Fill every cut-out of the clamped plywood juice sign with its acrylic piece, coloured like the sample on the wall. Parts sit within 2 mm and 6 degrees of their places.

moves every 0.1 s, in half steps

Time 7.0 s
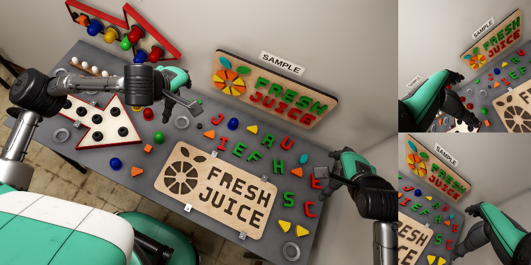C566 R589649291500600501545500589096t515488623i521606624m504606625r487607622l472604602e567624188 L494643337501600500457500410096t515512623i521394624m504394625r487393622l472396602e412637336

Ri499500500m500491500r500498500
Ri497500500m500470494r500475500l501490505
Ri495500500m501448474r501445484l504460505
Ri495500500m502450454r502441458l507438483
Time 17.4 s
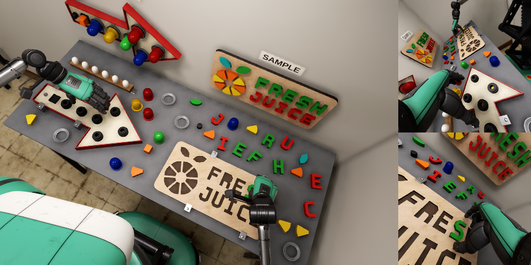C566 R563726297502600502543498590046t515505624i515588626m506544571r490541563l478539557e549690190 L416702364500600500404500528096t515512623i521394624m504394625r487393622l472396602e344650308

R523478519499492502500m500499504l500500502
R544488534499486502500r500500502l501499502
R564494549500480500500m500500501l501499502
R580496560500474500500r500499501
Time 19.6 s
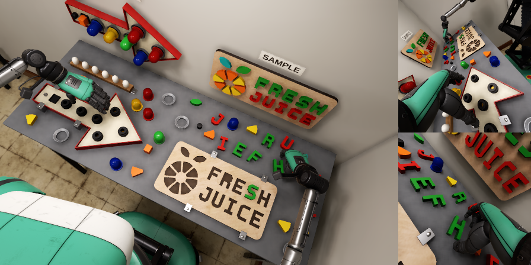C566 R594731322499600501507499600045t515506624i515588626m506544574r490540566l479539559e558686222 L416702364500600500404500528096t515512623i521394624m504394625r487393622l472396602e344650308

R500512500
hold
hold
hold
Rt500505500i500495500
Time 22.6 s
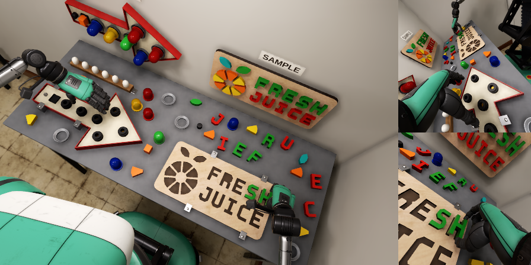C566 R577727290499600502544498590031t516515624i515578625m506545563r490543555l478542551e551684184 L416702364500600500404500528096t515512623i521394624m504394625r487393622l472396602e344650308

hold
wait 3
R501506498
R501514498502500501500
R501516498
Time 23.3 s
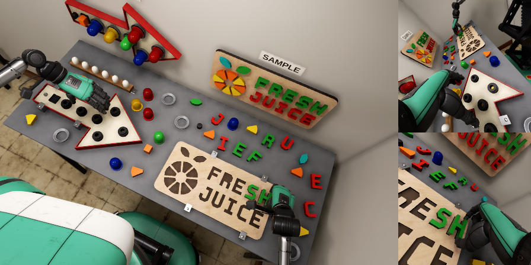C566 R577729290499600503544498590031t516515624i515578625m506545563r490543555l478542551e551684183 L416702364500600500404500528096t515512623i521394624m504394625r487393622l472396602e344650308

R500510500
R500506500
R500506500
hold
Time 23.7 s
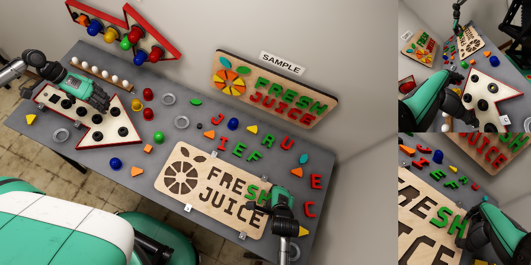C566 R577731290499600503543498590031t516515624i515578625m506545563r490543555l478542551e550685183 L416702364500600500404500528096t515512623i521394624m504394625r487393622l472396602e344650308

R500502500
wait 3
Rt500511499i501489499
Rt499500500i500499500
R500500500t500499500i500501500
Rt500499500i500502500
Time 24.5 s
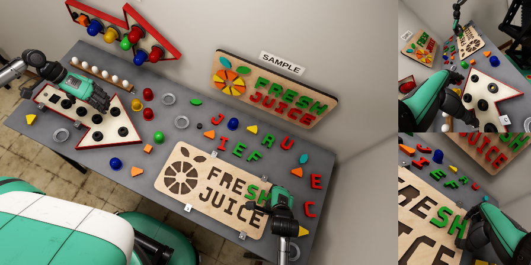C566 R577731290499600503543498590034t515513624i515580625m506545563r490543555l478542551e550685183 L416702364500600500404500528096t515512623i521394624m504394625r487393622l472396602e344650308

Rt500499500i500502500
Rt500498500i500502500
R500496500t500492500i500507500m500499504r500498504l500499503
R500490500t500493500m500498507
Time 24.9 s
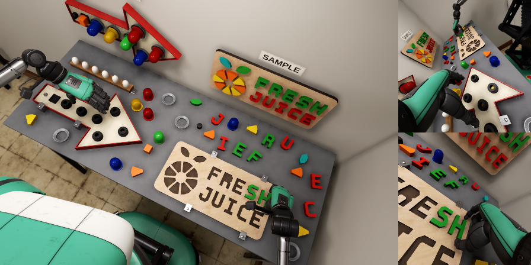C566 R577731290499600503544498590039t515510625i514583625m506544564r490543556l478542551e550685183 L416702364500600500404500528096t515512623i521394624m504394625r487393622l472396602e344650308

R500476500m500498507r500498507l501498506
R502464501m500500506r500500504l500499503
R512466504498498499500m500501504r500500504l500500503
R527478510498494496500m500501503l500500502
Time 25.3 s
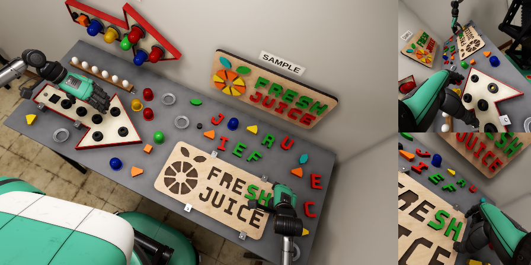C566 R578725291499600503543498590045t515505624i515588625m506543572r490541563l478540556e552683184 L416702364500600500404500528096t515512623i521394624m504394625r487393622l472396602e344650308

R552488520496490495500r500500502
R575494530496486492500m500500501r500500502
R593496535495484489500t500501500l501500501
R601498538497482488500r500499501
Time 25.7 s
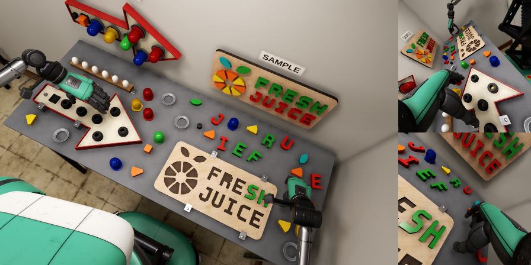C566 R593724296504600499534499594046t515505624i515588625m506543574r490541565l478540558e559679192 L416702364500600500404500528096t515512623i521394624m504394625r487393622l472396602e344650308

R605498539497482488500r500499501
R605502539498482489500l500499501
R596510538498482489500
R584518534498484489500
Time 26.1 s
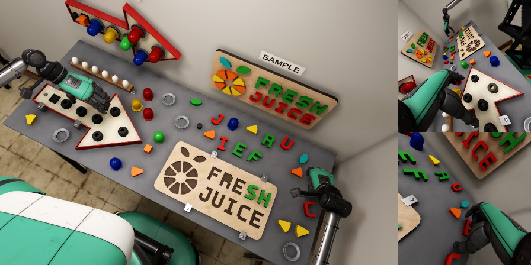C566 R614724304512599498521500598045t515506624i515588625m506543574r490540566l479539559e563679209 L416702364500600500404500528096t515512623i521394624m504394625r487393622l472396602e344650308

R566518525500488490500
R548514520500492493500
R529508511499494494500
R515502506
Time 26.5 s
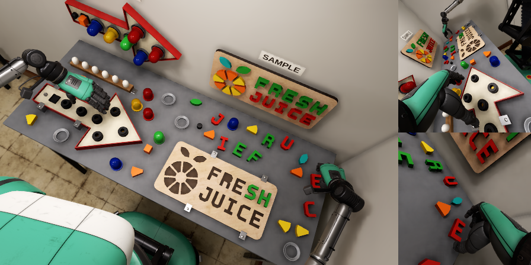C566 R625727308516599498514500599045t515506624i515588625m506543574r490540566l479539560e563678220 L416702364500600500404500528096t515512623i521394624m504394625r487393622l472396602e344650308

R506500502
hold
hold
hold
hold
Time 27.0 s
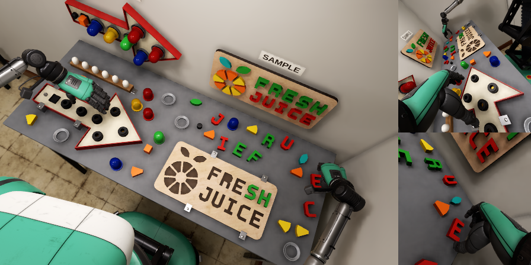C566 R626727308517599498513500599045t515506624i515588625m506543574r490540566l479539560e563678221 L416702364500600500404500528096t515512623i521394624m504394625r487393622l472396602e344650308

R498510499501498498500
R497518498
R497524498
R498522499
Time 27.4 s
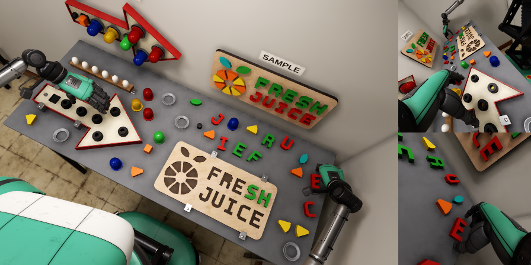C566 R626730308518598498513499599045t515506624i515588625m506543574r490540566l479539560e563679221 L416702364500600500404500528096t515512623i521394624m504394625r487393622l472396602e344650308

R498518499
R500510500
R500504500
hold
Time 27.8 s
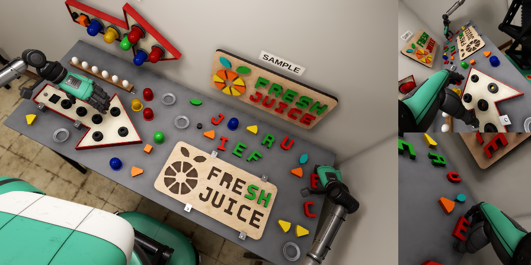C566 R626733308518598498513499599045t515506624i515588625m506543574r490540566l479539560e562680221 L416702364500600500404500528096t515512623i521394624m504394625r487393622l472396602e344650308

hold
Rt500505500i501495500
Rt500511500i501489500
Rt500511500i500488500
Rt500503500i500497500
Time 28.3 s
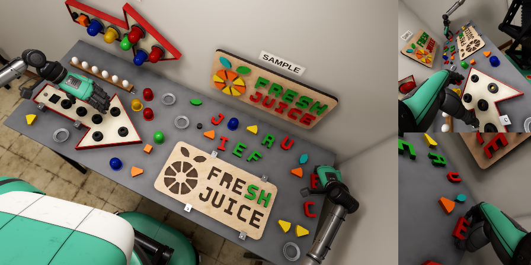C566 R626733308518598498513499599033t515513625i515580625m506543574r490540566l479539560e562680221 L416702364500600500404500528096t515512623i521394624m504394625r487393622l472396602e344650308

Rt500509499i501491499m500500498r500500498l500501498
Rt501519497i502481497m500500497r500500497l501500497
R500500500t501523496i502477496m500500497l501501497
Rt502522496m500500497r500500497l501501497
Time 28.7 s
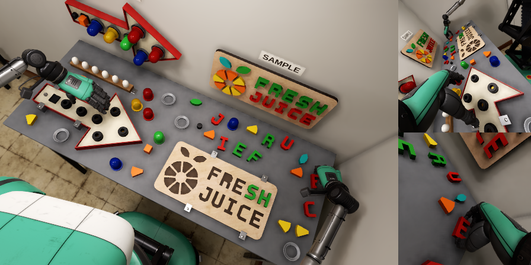C566 R626733308518598498513499599031t515515624i515578625m506544571r490540564l479539557e562680221 L416702364500600500404500528096t515512623i521394624m504394625r487393622l472396602e344650308

R500490500t502525495i503474494m500500497r500500497
R500472500m500500497r500500497l500500498
R494462495m500500497r500500497l500500498
R481464489503502500500
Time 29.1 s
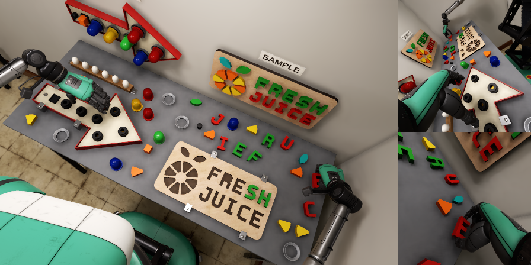C566 R625729308518598498513499599031t515515624i516578625m506544568r490540560l479540554e563679219 L416702364500600500404500528096t515512623i521394624m504394625r487393622l472396602e344650308

R459472475500506500500i502475495m500500497r500501497l500501498
R435476463500510500500
R414484452500512500500t502524495i502476495m500500497l500501498
R399492444500514503500m500501498r499501499
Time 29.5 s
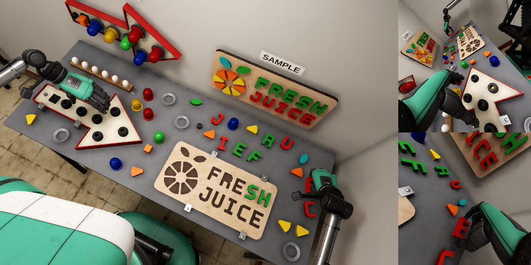C566 R613724301519598498519498598031t515515624i515578626m506544564r491541557l479541552e563678203 L416702364500600500404500528096t515512623i521394624m504394625r487393622l472396602e344650308

R392498441500516503500t502523495i502477495l500501499e486478403
R390500440499516502500t502522496i502478496m500501499r499501499e476486414
R390502440499516502500r500501499e465502423
R393500440499516502500t502521496r500502499e453516429
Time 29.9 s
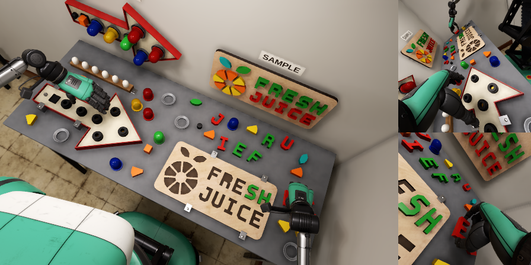C566 R591723288518598496531498595031t515515624i515578626m506545563r490542556l478542551e558675184 L416702364500600500404500528096t515512623i521394624m504394625r487393622l472396602e344650308

R399506439499516502500
R407516445499516502500i501479496
R422520454499514502500t501520496
R443516466499510502500i502480496
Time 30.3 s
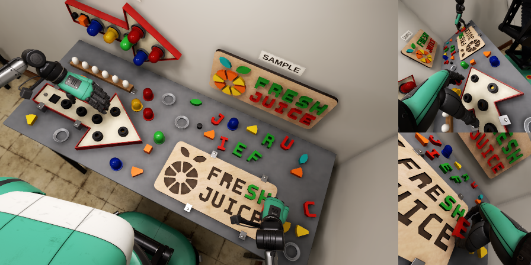C566 R571726277518598495541498591032t516515624i514578625m506545563r490543556l478542551e546681173 L416702364500600500404500528096t515512623i521394624m504394625r487393622l472396602e344650308

R462510477499506502500
R478506486t501520497
R489502492500502500500
Rt501522496i503479496
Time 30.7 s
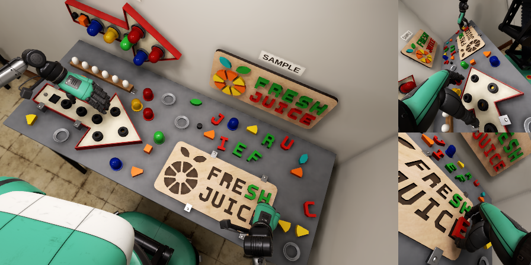C566 R565727274517598494544498590032t516515624i515578625m506545563r490543556l478542551e541682169 L416702364500600500404500528096t515512623i521394624m504394625r487393622l472396602e344650308

hold
hold
Rt501523496i501478495
Ri501477495
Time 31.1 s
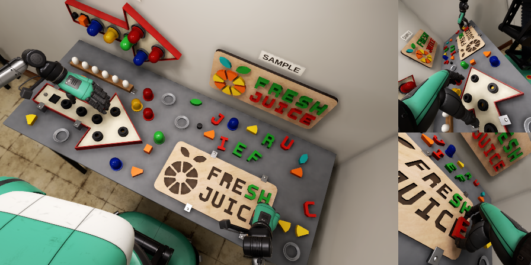C566 R565727274517598494544498590032t515515624i516578626m506545563r490543556l478542551e541682169 L416702364500600500404500528096t515512623i521394624m504394625r487393622l472396602e344650308

R500500500t502524495
hold
Rt502523496i503478496
hold
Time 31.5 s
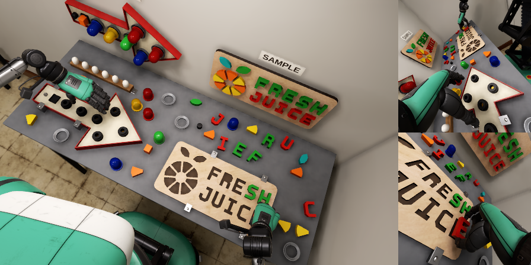C566 R565728274517598494544498590032t515515624i516578626m506545563r490543556l478542551e541682169 L416702364500600500404500528096t515512623i521394624m504394625r487393622l472396602e344650308

hold
R500508503499500502500t501521496i501479496
R500516503
R500516503
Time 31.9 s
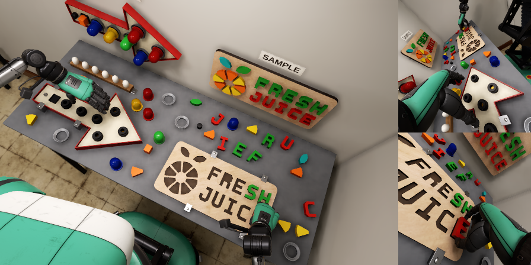C566 R565730274516598493544499590032t515515624i515578625m506545563r490543556l478542551e541683170 L416702364500600500404500528096t515512623i521394624m504394625r487393622l472396602e344650308

R500510500
R500508500
R498508499
Ri502480496
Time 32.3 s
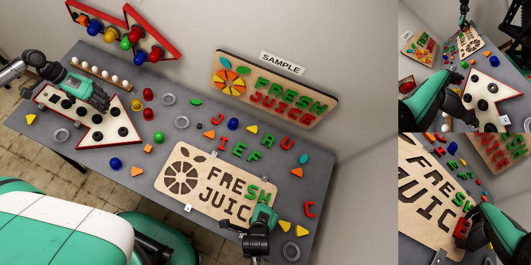C566 R565731274516598493544499590032t515515624i515578625m506545563r490543556l478542551e541683170 L416702364500600500404500528096t515512623i521394624m504394625r487393622l472396602e344650308

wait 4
Rt501510499i501489499
R500502500500500503500t500499500i500499500
Ri500501500
Rt500499500i500501500
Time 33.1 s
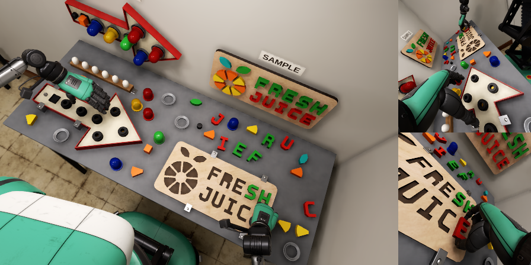C566 R565731274515599493544499590034t514513624i514580626m506545563r490543556l478542551e541683170 L416702364500600500404500528096t515512623i521394624m504394625r487393622l472396602e344650308

Rt500498500i500502500
R501500498t500497500i500502500
R501498498t501492500i501508500m500499504r500498503l501498502
R500492500t501491500m500499506r500499503l500499503
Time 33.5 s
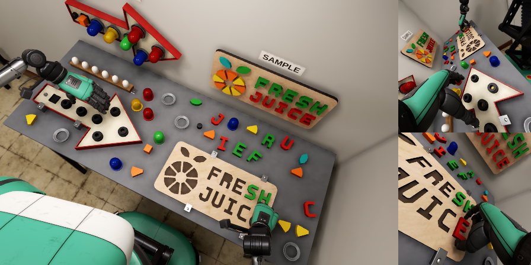C566 R565731274515599493544499590039t515510624i515583626m506545563r490543557l478542551e541683170 L416702364500600500404500528096t515512623i521394624m504394625r487393622l472396602e344650308

R500476500t500495500i500504500m500500506r500498506l501498506
R503462502501502498500t500499500m500500506r500500504l500499504
R510466510502508501500t500502500i500499500m500500505r500499503
R522476524502516504500m500499504r500500502l500500502
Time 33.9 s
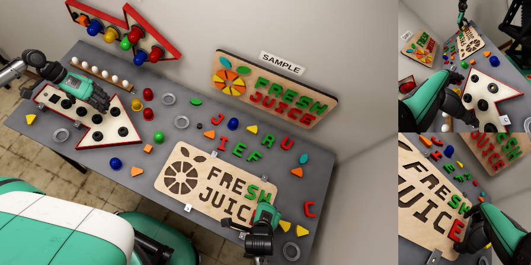C566 R566726275515599494546499589045t515506624i515587626m506544572r490541562l478540556e542683171 L416702364500600500404500528096t515512623i521394624m504394625r487393622l472396602e344650308

R541486542506530509500r500500502e531518552
R558492559508542513500r500500502e533528573
R572496572511550515500m500500501r500500502l500500501
R579498579514556515500
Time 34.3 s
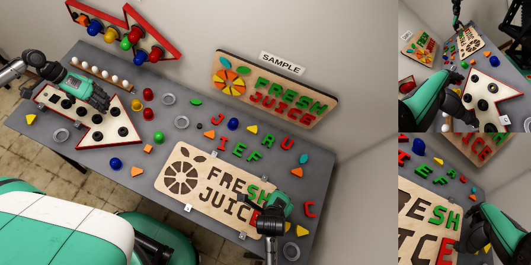C566 R577724286505600497569499572044t515507624i515587626m506543574r490541565l478540558e548688186 L416702364500600500404500528096t515512623i521394624m504394625r487393622l472396602e344650308

R580498580518560513500r500499501l501500501
R579498582519560511500r500499501
R579500582520560510500l501499501
R579500582521560508500
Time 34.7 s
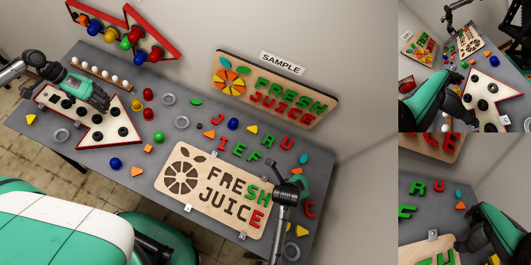C566 R593724304496599510593500537044t515507624i515587626m506543574r490540566l479539559e549696209 L416702364500600500404500528096t515512623i521394624m504394625r487393622l472396602e344650308

R577500581522558504500
R574504578522558501500
R568512574520554500500
R561520566518550498500
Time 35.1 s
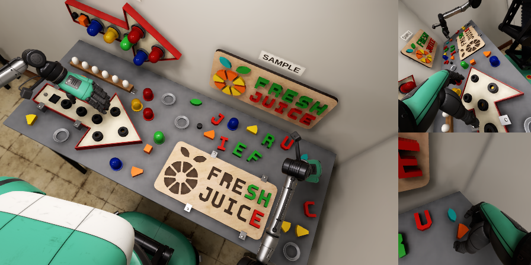C566 R609724321500597525600501496043t515507624i515587626m506543574r490540566l479539560e547695233 L416702364500600500404500528096t515512623i521394624m504394625r487393622l472396602e344650308

R548520552515540496500
R535516537511528495500
R522510521507518497500
R510504510504510498500
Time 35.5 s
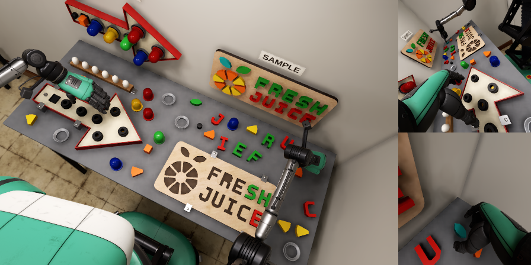C566 R617727330508595532597501475043t515507624i515587626m506543574r490540566l479539560e545690246 L416702365500600500404500528096t515512623i521394624m504394625r487393622l472396602e344650308

R505500504
hold
hold
hold
hold
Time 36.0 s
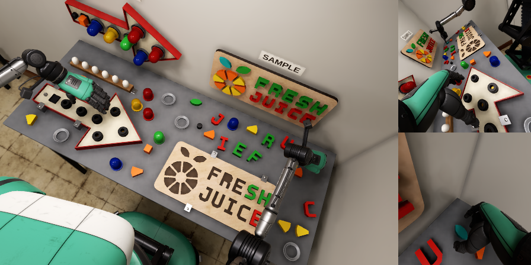C566 R618727330509594532596500473043t515507624i515587626m506543574r490540566l479539560e545689247 L416702364500600500404500528096t515512623i521394624m504394625r487393622l472396602e344650308

R499510502500508497500t500505500i500495500
R499520502501514496500t500511500i500490500
R499524502501510496500t500512500i500489500
R500520500t500502500i500498500
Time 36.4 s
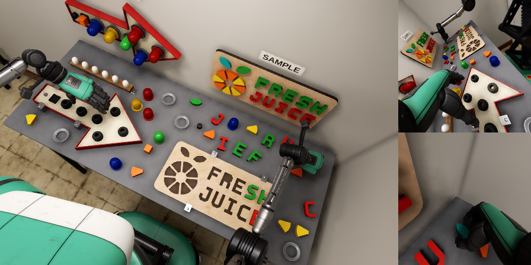C566 R618731331514594532594497467028t515517624i515577626m506543574r490540566l479539560e544690249 L416702365500600500404500528096t515512623i521394624m504394625r487393622l472396602e344650308

R498518499t501509499i501490499m500500498r500500498l500501498
R500512500t500501500i500497500m500501500r500501500l500501500
Rt500503500r500500501
R500500500t500506499i500493499m500500499r500501500l500499500
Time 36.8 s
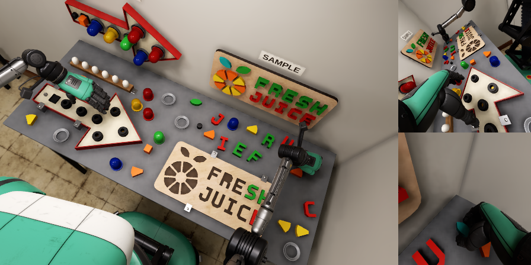C566 R618734331514594532594497467024t515520624i515573626m506544574r490540566l479540559e544690249 L416702364500600500404500528096t515512623i521394624m504394625r487393622l472396602e344650308

Rt499500500i499500500m500500501r500499500l500499500
Rt500499500i500502500r499500500
Rt500500501i500499501m500500501r500500501
Rt500507500i500491500
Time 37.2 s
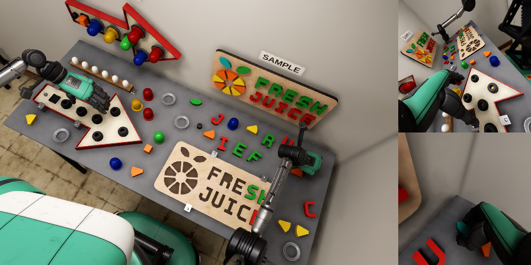C566 R618734331514594532594497467021t515522624i515571626m506544574r490540566l479539559e544690249 L416702364500600500404500528096t515512623i521394624m504394625r487393622l472396602e344650308

Rt500509500
Rt500506499i500494498m500500499r500500499
Rt500509498i501492497m500500497r500500497l501501498
Rt501512497i502488496
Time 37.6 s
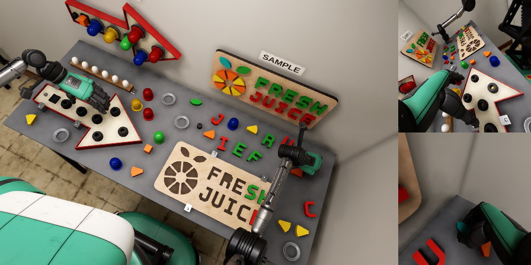C566 R618734331514594532594497467012t515528624i515564625m506544572r490540565l479539558e544690249 L416702364500600500404500528096t515512623i521394624m504394625r487393622l472396602e344650308

R500496500i502489497m500500497r500500497l501501497
R500480500m500500497r500500497
R498464499m500500497r500500497l500500498e509496494
R486462499500496500500m500500497r500500497l500500498e508504486
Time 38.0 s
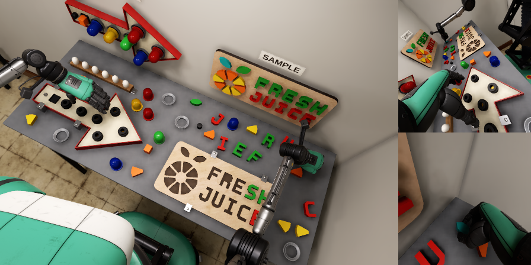C566 R617729331514594532594497467011t515528624i516564625m507544569r490540561l479540555e544689249 L416702364500600500404500528096t515512623i521394624m504394625r487393622l472396602e344650308

R468470499500490500500
R440476501499482502500t502511497m500500497r500500497l500501498
R419478503500474500500
R399488503500466500500m500500497r500501497l500501498
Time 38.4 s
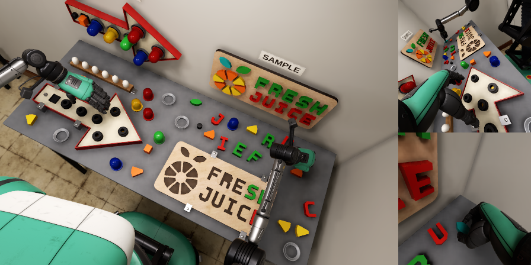C566 R604724331509594534598497481011t515528624i516564625m507544566r490540558l479541553e543695242 L416702364500600500404500528096t515512623i521394624m504394625r487393622l472396602e344650308

R389496503500462500500
R383500504499462502500e482530453
R383500504499462502500m500501498r499501499l500501499
R383502504500460500500
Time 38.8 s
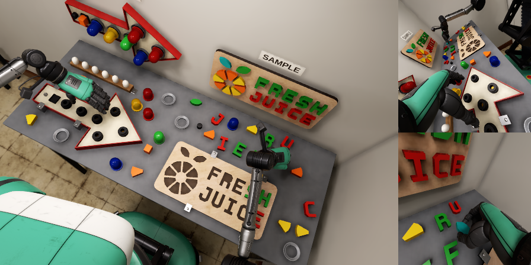C566 R579723332500594534600497508011t515528624i516564625m507544563r490542556l478542551e539701233 L416702364500600500404500528096t515512623i521394624m504394625r487393622l472396602e344650308

R382502503500460500500
R383500504499462502500i501490498r500502499
R383500504499462502500e486510478
R385500505500460500500e490508480
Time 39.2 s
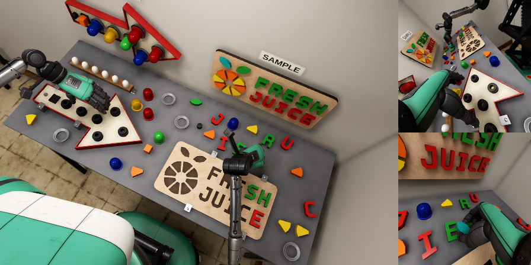C566 R555724333491594533593497536011t515529624i515565625m507545562r490543556l478542551e535705227 L416702364500600500404500528096t515512623i521394624m504394625r487393622l472396602e344650308

R385500505500460500500e489508485
R383502504500462503500e486510492
R383500504500462503500e487508498
R383500504499462502500e486506502
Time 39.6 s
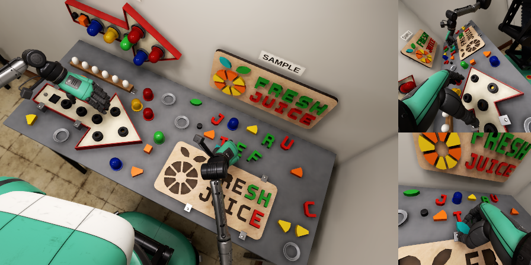C566 R530724335482594529580497560011t515529624i515565625m507545562r490543556l478542551e532707225 L416702364500600500404500528096t515512623i521394624m504394625r487393622l472396602e344650308

R386502507500462500500e485506507
R395510505500464500500e484506505
R406520504500468500500e485506504
R426520503500476503500e488504503
